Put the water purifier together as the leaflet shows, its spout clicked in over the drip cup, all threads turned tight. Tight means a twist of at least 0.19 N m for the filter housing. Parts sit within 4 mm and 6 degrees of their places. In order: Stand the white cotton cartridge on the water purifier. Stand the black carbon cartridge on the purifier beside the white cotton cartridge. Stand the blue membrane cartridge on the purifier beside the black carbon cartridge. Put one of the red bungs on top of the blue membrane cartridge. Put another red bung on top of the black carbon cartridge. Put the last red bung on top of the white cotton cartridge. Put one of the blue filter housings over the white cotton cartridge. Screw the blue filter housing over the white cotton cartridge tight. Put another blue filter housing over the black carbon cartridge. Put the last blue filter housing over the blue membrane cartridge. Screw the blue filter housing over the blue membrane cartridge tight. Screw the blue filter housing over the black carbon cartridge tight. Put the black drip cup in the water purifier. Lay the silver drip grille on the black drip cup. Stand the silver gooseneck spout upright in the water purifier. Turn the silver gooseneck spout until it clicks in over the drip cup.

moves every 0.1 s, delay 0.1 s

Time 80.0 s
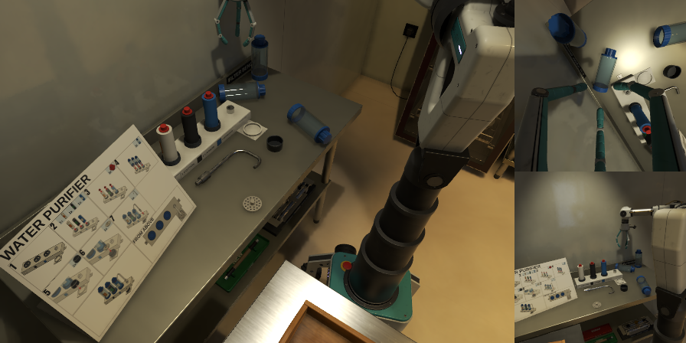C548 R480659548494600503491502400060t500464699i532518700m469518699e576583542

R537502565501507501500e528498508
R536505564501507501500
R534508559501506501500
R528513547
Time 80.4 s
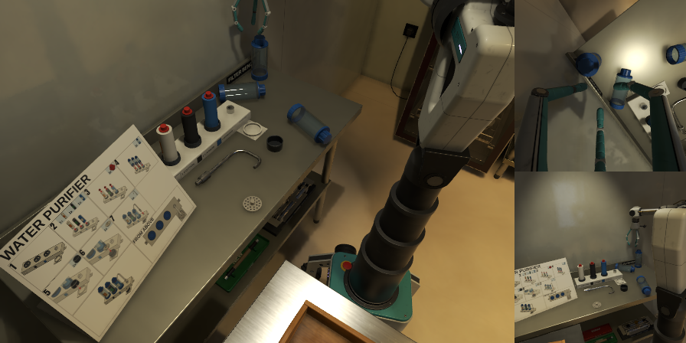C548 R493660571494600504482502402060t500464699i532518700m469518699e587583546

R519517532501503500500
R510519516
R504518505
R501511499
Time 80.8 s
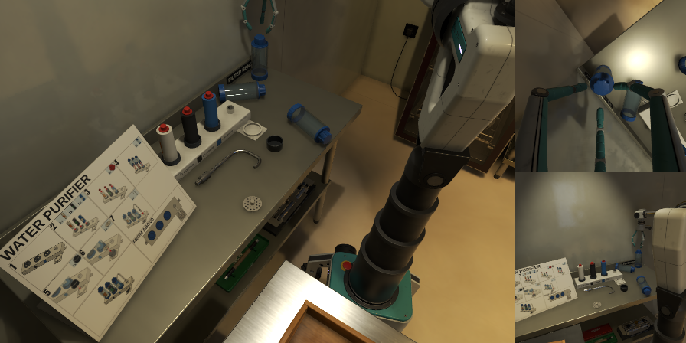C548 R499667583494600504479503402060t500464699i532518700m469518699e590585546

hold
hold
hold
hold
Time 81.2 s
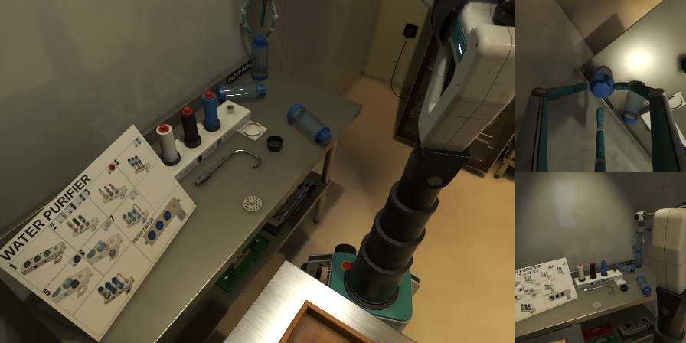C548 R499669583494600504479503402060t500464699i532518700m469518699e590586546

hold
hold
R501503498
R501509497
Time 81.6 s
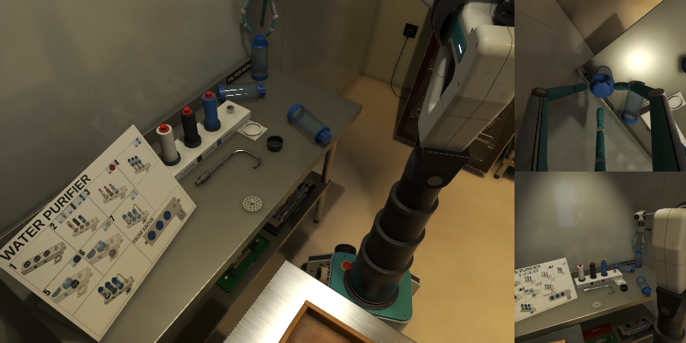C548 R499669583494600505479503402060t500464699i532518700m469518699e590586546

R501516497
R501520498
R501519498
R501516498
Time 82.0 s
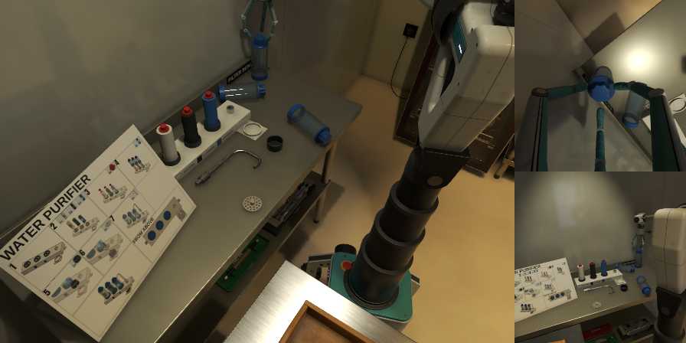C548 R499675582494600505479503402060t500464699i532518700m469518699e590587546

R501508498
hold
hold
hold
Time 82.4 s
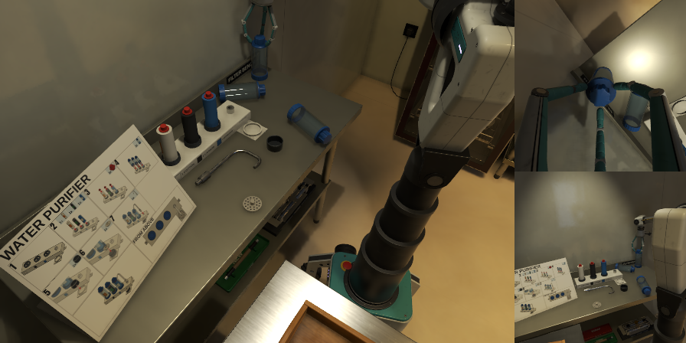C548 R499679582494600505479503402060t500464699i532518700m469518699e589589546

Rt500505500i495497500m505497500
Rt500511500i490494500m510494500
Rt500512500i489494500m510494500
Rt500503499i495497499m504498499
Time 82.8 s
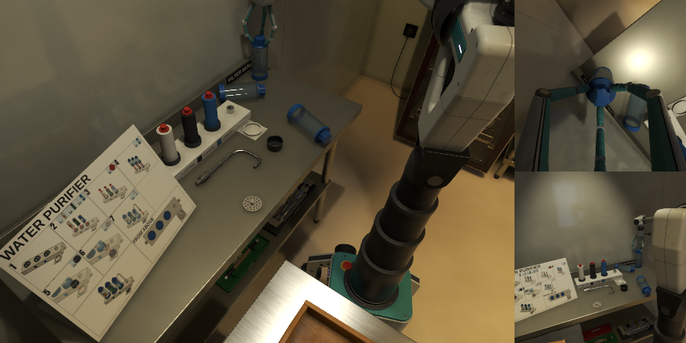C548 R499679582494600505479503402043t500472699i525514700m476514699e589589546

Rt500510497i486492496m513492496
Rt500518495i477487492m522487492
Rt500522493i473484489m527485489
Rt500518495i476486491m525486491
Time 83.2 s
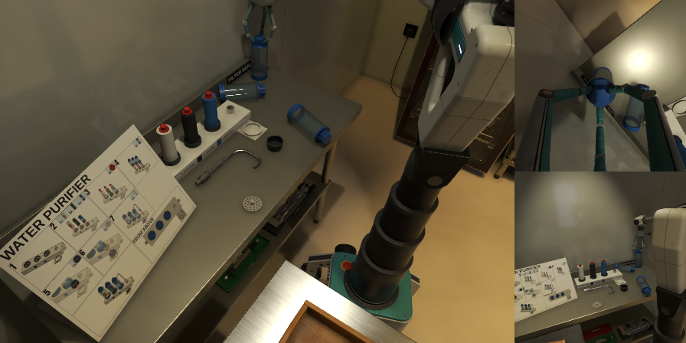C548 R499679582494600505479503402034t500477698i520512699m479512699e589589546

R501492498t500515496i480489493m521488493
R501482498t500514496
R501466495500497501500
R501451489500492501500e507487502
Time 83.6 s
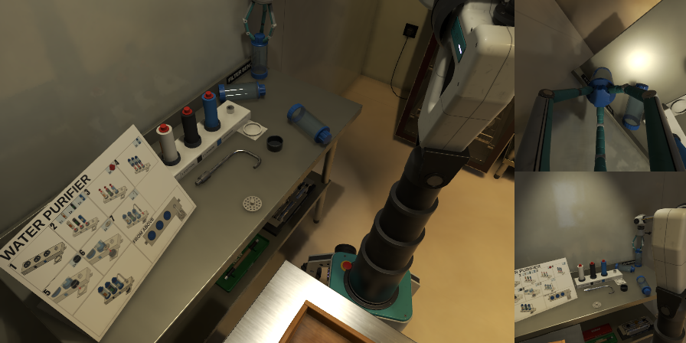C548 R499676582494600505479503402034t500477698i520512699m479512699e590588546

R500441477500487500500t500516496i478488492m523486492e507484502
R499441462500483500500t500518495i475486490m526485490e508485502
R497447448500480500500t500521493i472485488m529483488e508489501
R497456437500478500500t500522493i470484488m530482488e506492501
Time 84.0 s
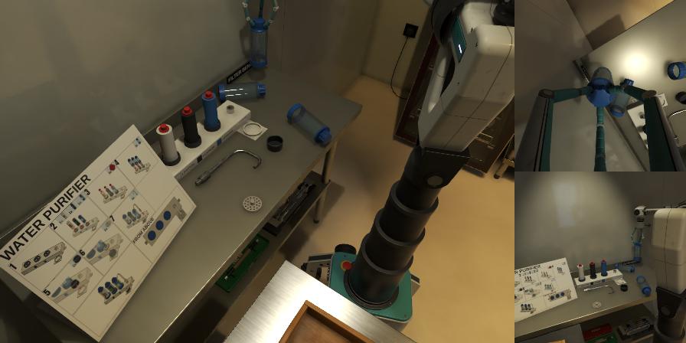C548 R499657574492600504495503400034t500477698i520512699m479512699e593583547

R496464431500477499500m531482487e502494500
R497472427500476499500i471484488e499493499
R495477426500475500500
R494481425500473500500
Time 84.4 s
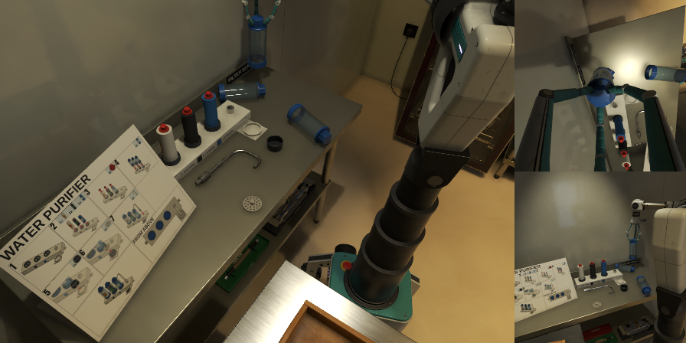C548 R497645550492600502523504403033t500478698i520512699m479512699e595580547

R491482425499472499500
R486482426499472499500
R480482427499472499500e464491492
R475482429500471500500e458490489
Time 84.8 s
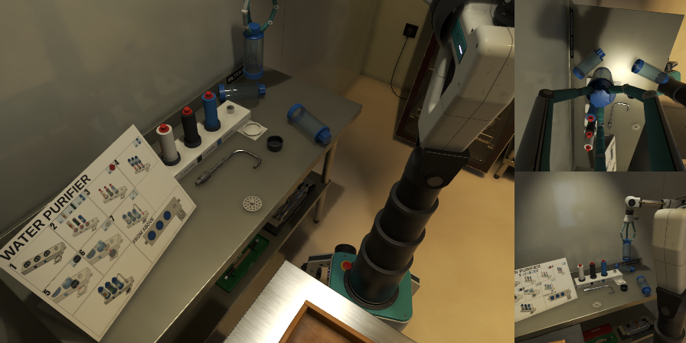C548 R494639524492600499554504416033t500478698i520512699m479512699e589579546

R470482431500471500500e452489485
R465482434500471500500e448491481
R459482437499472500500e445490476
R455483440499472500500e443491471
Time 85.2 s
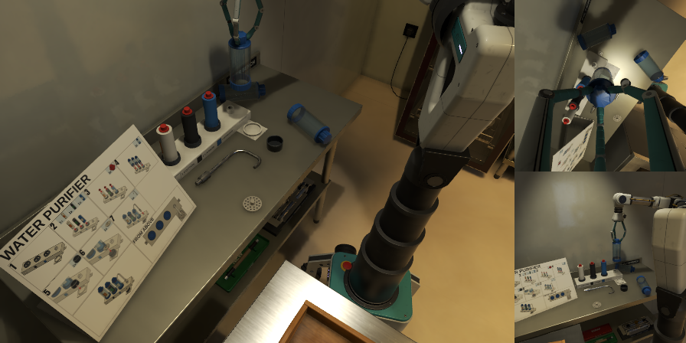C548 R483633500493600497580503440033t500478698i520512699m479512699e572575541

R451483443499473500500t500521493i470485488e443490466
R448483446500473501500
R445483449500475501500
R443485451500476501500
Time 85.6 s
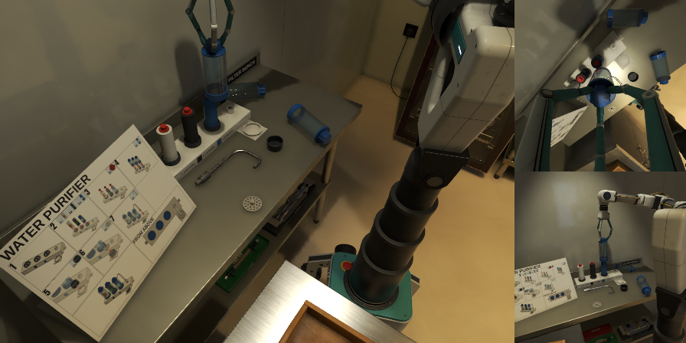C548 R465628480495600494595503470033t500478698i520512699m479512699e551571528

R442487452500477501500
R442490452500478501500e449493437
R445494453500480501500
R450500457500483501500
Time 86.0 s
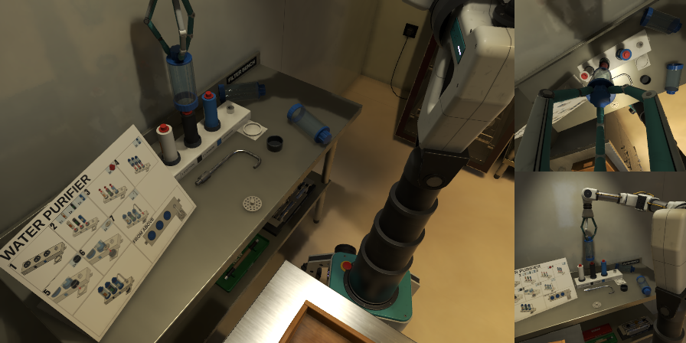C548 R442624461498600493600502501033t500478698i520512699m479512699e527568502

R462507467501488501500
R476514480501492502500
R489514491500496502500
hold
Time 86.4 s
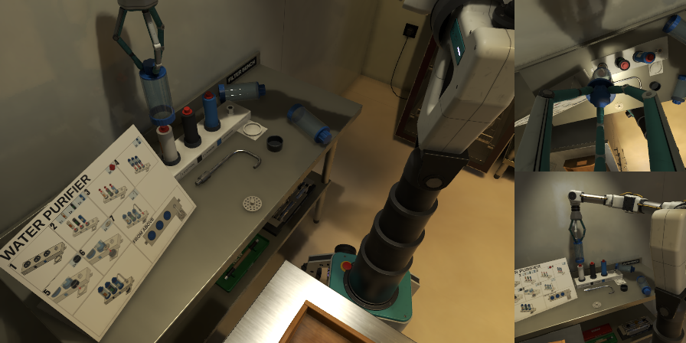C548 R431627452498600493599502512033t500478698i520512699m479512699e520569487

hold
hold
Rt500520494i470485488m532483487
hold
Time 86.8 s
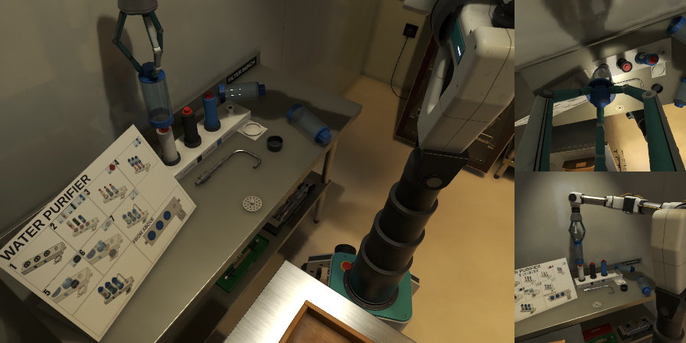C548 R431629452497600492599504513033t500478698i520512699m479512699e519570487

hold
hold
R501507498501500499500
R500516498502500498500
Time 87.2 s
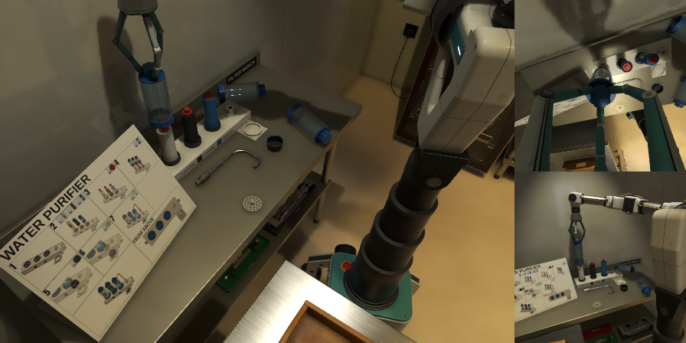C548 R431629452497600492599504513033t500478698i520512699m479512699e519570487

R500532498
R500543498e497519499
R501551499
R502553500
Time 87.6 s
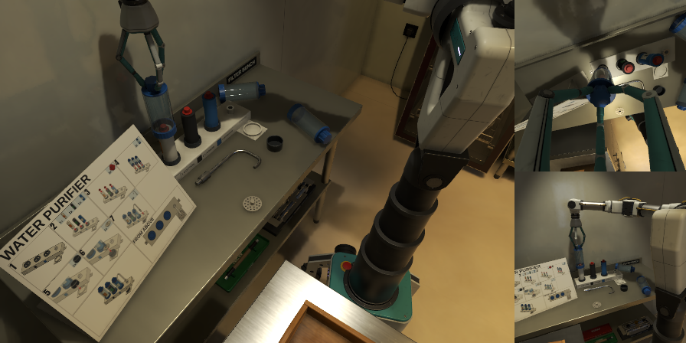C548 R430641452499600494599501513033t500478698i520512699m479512699e518575486

R502551500
R502546499
R502535499i469486488
R502523498
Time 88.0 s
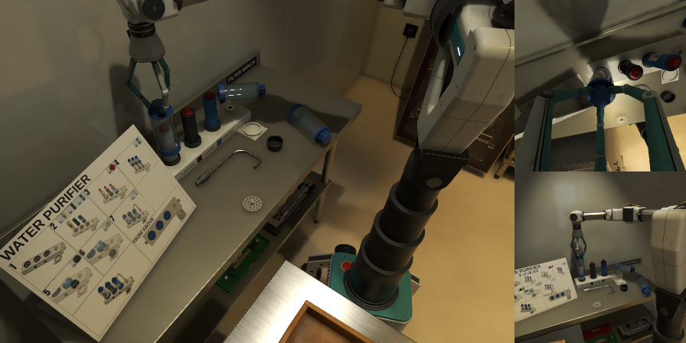C548 R431659452499600494599501513033t500478698i520512699m479512699e518584487

R501511499
R501504498
hold
hold
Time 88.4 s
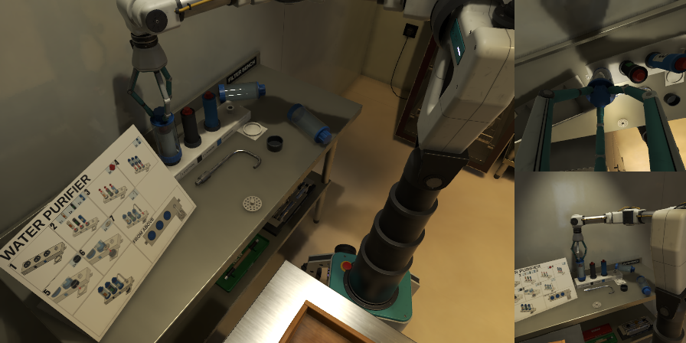C548 R431664452499600494599502513033t500478698i519513699m479512699e519588487

hold
hold
hold
R501501499
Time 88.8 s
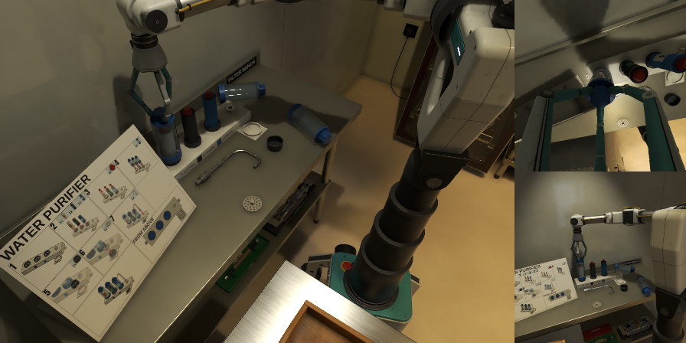C548 R431664452499600494599502513033t500478698i519513699m479512699e519588487

R501504500
R501507500
R501508499
hold
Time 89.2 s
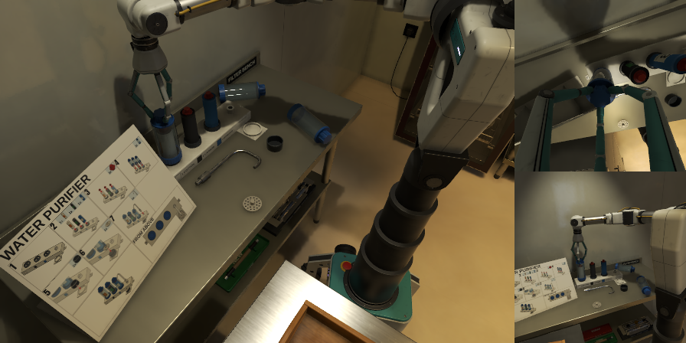C548 R430666452499600494599502513033t500478698i519513699m479512699e519589487

hold
Rt499520494m533484486
hold
hold
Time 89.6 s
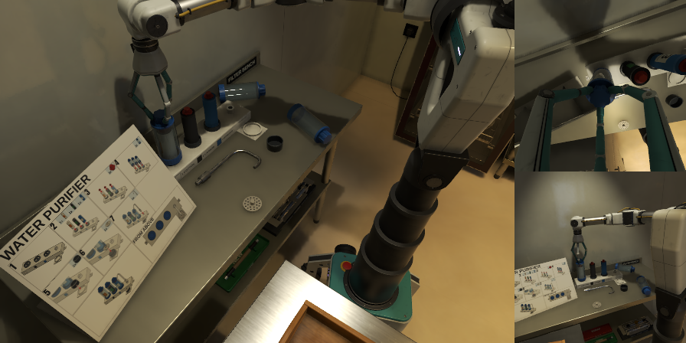C548 R430667452499600494599502513033t500478698i520512699m479512699e518589487

R503501498t500510497i484493495m517491494
R502501498501497500500t500500499i499500500m500500501
R503501498502485500500t500499500i501500500m499500500e498498495
R502500497504471500500t500499500i501501500m499501500
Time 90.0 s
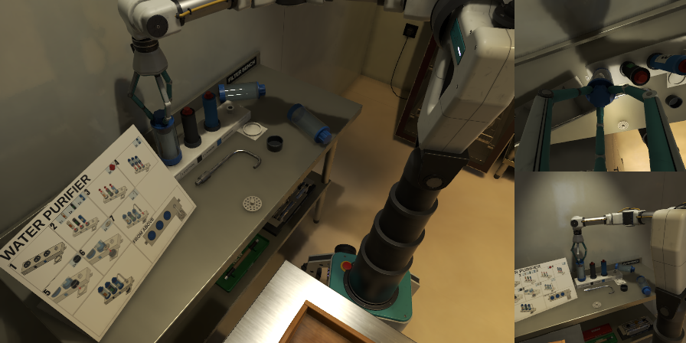C548 R430667452499600494599502515036t500476698i521513699m478512699e518589487

R502500497504467500500t500499500i502501500m499502500
R502499497503477500500t500499500m499502500
Rt500496500i505502500m496503500
R502498499t500494501i505502500
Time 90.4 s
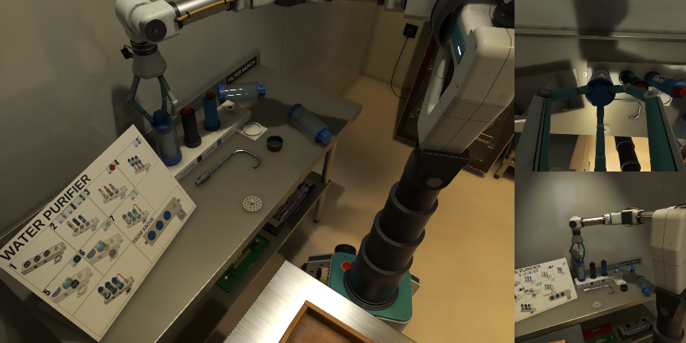C548 R431667452500600498589501546041t500473698i523514699m476514699e518589485

Rt500496501
hold
hold
R500498498501500501500t500504500i496497500m504497500
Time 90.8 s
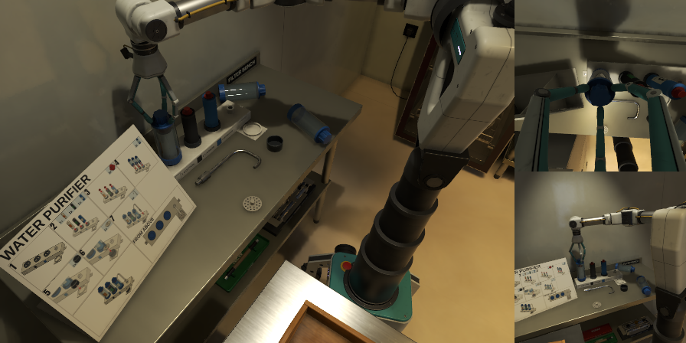C548 R431667452500600498589501546050t500468699i527516699m473516699e518588485

R500497498502500501500t500510500i492495500m508495500
Rt500505499i493496499m506496499
R501497498501502500500t500500501i500500501m499500500
R501498499500516500500t500505499i494497498m507496498
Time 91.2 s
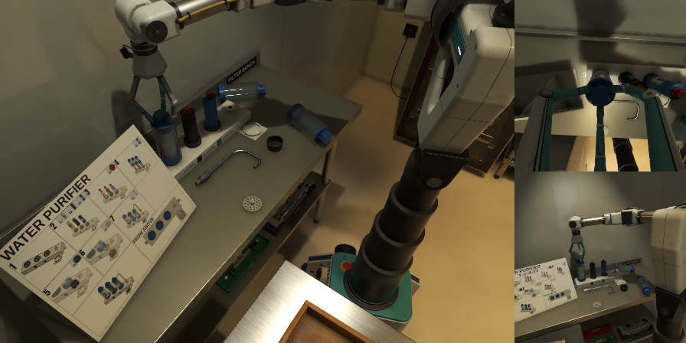C548 R430667452499600500589501546038t500474699i522512699m478513699e518588485

R501498499500534500500t500515496i482490494m519489494e499499497
R501499499500553500500t500524492i471483488m529483489
R501498499500564500500t500524492i469483488m529482488
R501498499500570500500i469483487e498501496
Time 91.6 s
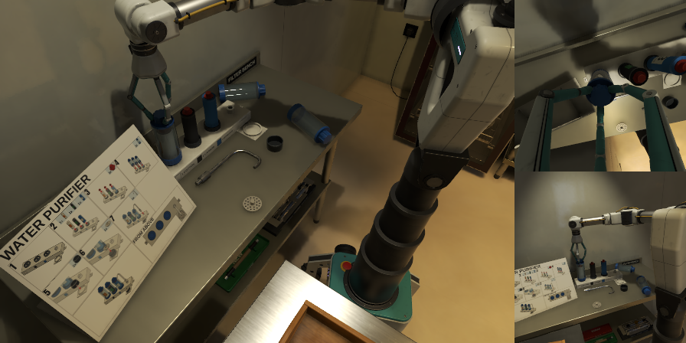C548 R430667452500600500600500504033t500477698i521511699m480512699e517588484

R502498499500572500500
R502498499500572500500
R502498499500572500500e500502498
R502498499500572500500
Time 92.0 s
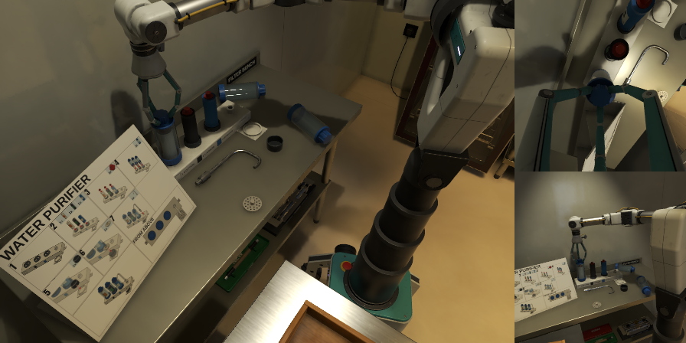C548 R430667452500600500568500427033t500477698i521511699m480511698e517589484

R502498498500573500500e499499497
R502498498500573500500
R502498498500572500500
R501498498500572500500e499500496
